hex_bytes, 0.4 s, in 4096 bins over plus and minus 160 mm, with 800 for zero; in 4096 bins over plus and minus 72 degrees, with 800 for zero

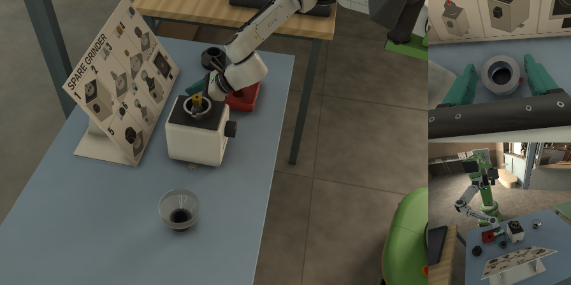R -77 938 989, -79 61 7, 9 0 100, 72. Camera 981, 0 75 66, 100 0 0

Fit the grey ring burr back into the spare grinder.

800800800800800800817
